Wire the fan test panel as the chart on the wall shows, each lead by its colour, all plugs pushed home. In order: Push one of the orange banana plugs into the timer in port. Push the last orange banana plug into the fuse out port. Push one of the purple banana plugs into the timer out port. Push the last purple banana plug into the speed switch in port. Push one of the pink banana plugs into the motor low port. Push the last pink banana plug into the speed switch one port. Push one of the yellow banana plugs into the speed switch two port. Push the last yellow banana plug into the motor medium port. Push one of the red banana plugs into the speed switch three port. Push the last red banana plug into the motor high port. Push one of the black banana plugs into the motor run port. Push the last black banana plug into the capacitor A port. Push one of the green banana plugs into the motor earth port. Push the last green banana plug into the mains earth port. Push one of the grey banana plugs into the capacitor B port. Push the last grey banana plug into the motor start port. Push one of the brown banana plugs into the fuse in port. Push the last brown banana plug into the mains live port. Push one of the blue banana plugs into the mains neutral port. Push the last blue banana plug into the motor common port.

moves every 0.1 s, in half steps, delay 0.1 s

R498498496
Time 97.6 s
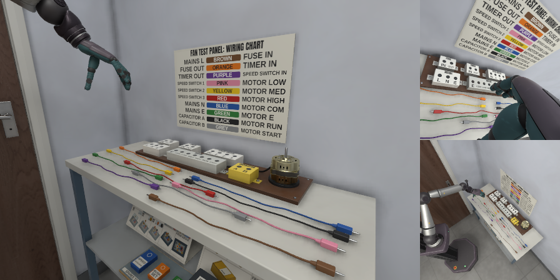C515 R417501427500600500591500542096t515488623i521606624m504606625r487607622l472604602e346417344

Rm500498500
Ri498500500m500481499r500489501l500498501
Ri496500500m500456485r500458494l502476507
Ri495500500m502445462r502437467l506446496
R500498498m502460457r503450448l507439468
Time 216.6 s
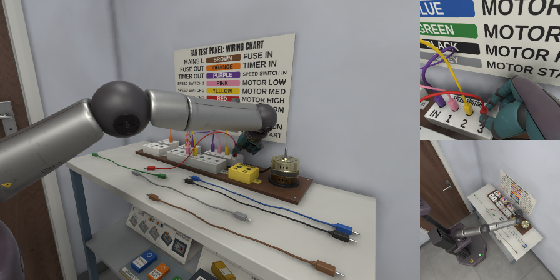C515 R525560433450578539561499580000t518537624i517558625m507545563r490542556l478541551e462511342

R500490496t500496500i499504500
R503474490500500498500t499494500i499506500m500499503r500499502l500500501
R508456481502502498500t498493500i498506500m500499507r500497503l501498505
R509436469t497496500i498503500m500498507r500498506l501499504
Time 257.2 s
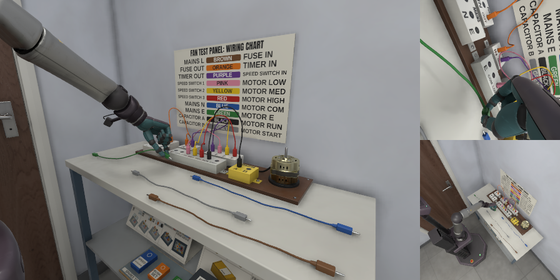C515 R460557423542588477541504591000t515537624i516559625m507545562r490542556l478541551e404465337

R537438555532492569500
R535444557532492571500
R529452561532490573500e640564484
R523466566532490573500e645580496
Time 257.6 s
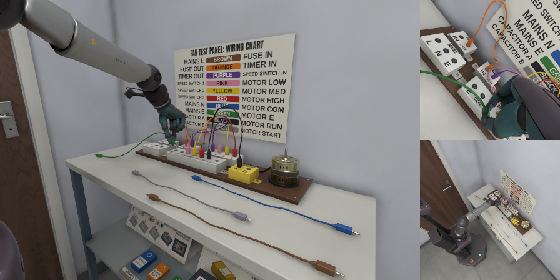C515 R466547435501600497536502593000t515537624i516559625m507545562r490542556l478541551e419469333

R518480570530492571500e640594508
R514500569528494569500e625604521
R509520561525494558500
R505542541517496540500
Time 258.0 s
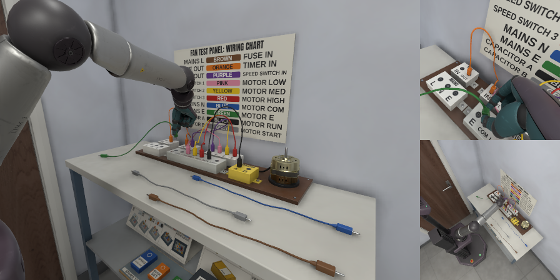C515 R467543446466593511531500595000t515537624i516559625m507545562r490542556l478541551e442483334

R500552522510498521500
R497550508
R496538502
R498522498
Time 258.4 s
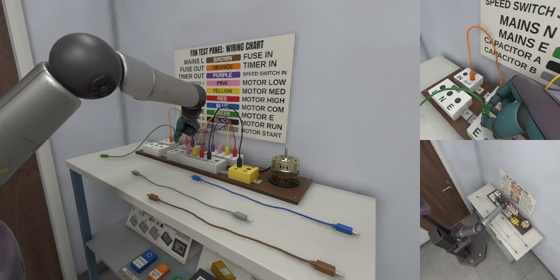C515 R467551452449584517529498596000t515537624i516559625m507545562r490542556l478541551e452494337

hold
hold
hold
R498502500
R496506500
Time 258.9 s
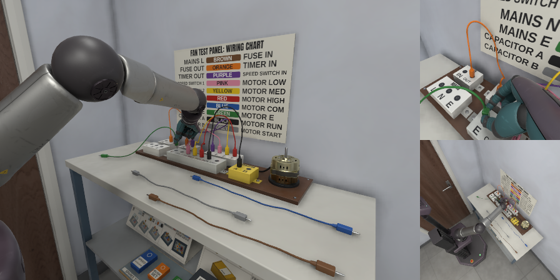C515 R467554452449584517529498596000t515537624i516559625m507545562r490542556l478541551e453495336

R496510500
R496514498
R498514498
R500514498
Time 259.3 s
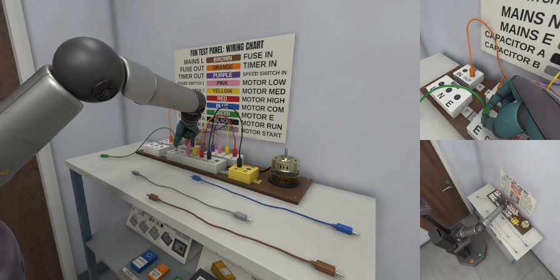C515 R467555452449584517529498596000t515537624i516559625m507545562r490542556l478541551e453495337

R500512498
hold
hold
Rt500511497r499501499
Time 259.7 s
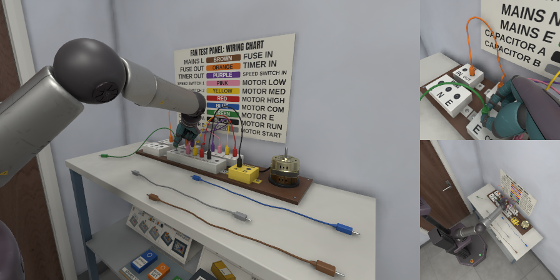C515 R467556452449584518529498596000t516537624i516559625m507545562r490542556l478541551e454496337

hold
hold
R498498498
R498488498
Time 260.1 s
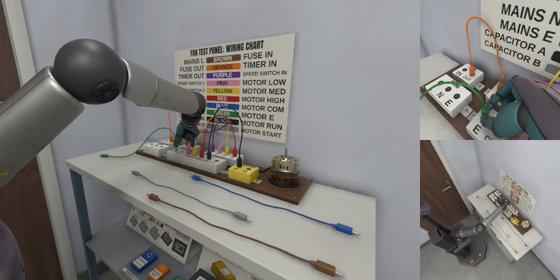C515 R467556452449584518529498596000t516537624i516559625m507545562r490543556l478541551e454496337

R498488498
hold
hold
R498496498
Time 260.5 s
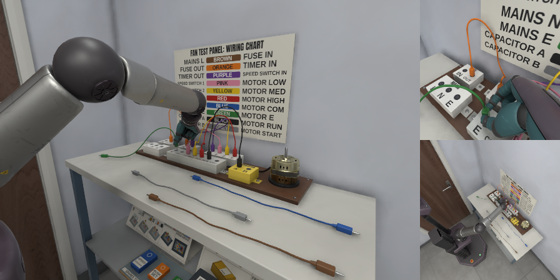C515 R467555452449584517529498596001t515537624i516559625m507545562r490543556l478541551e453495337

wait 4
R498498500
hold
hold
R498498498
hold
hold
R498500498501500508500
R498502498501500516500
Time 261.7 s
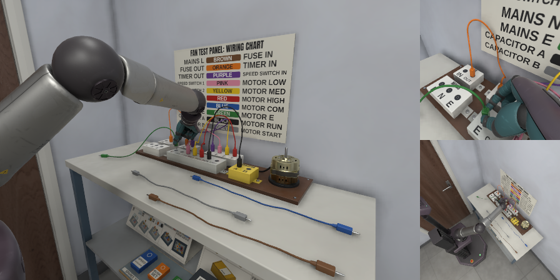C515 R467554452449584517529498596001t515537624i516559625m507545562r490543556l478541551e453495337

R500506498501500516500
R500510498
R500514498
R500514498
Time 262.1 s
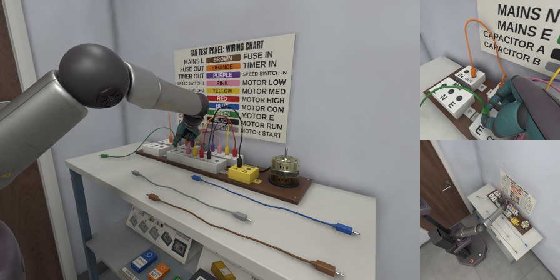C515 R467555452443580517529500596001t515537624i516559625m507545562r490543556l478541551e455498337

hold
R498508498
hold
hold
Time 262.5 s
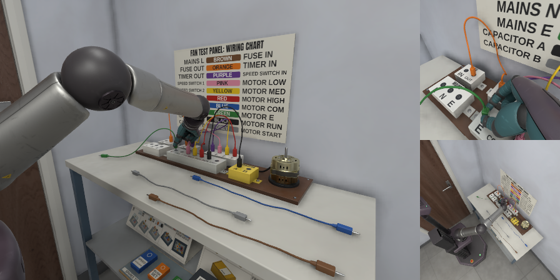C515 R467557452443580518530500596001t515537624i516559625m507545562r490543556l478541551e456498337

R498504498
hold
R498506498t502520492i503481493m500499501r500500501
R498510498t503530486i505472487
Ri506471486m500500501
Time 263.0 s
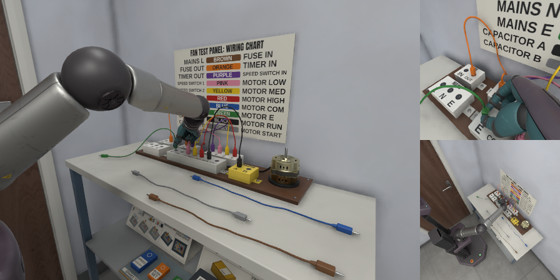C515 R467557452443580518529500596000t516537624i516559625m507545563r490543556l478541551e456499337

R498510498
Rt503529486m500501500r500500499
hold
hold
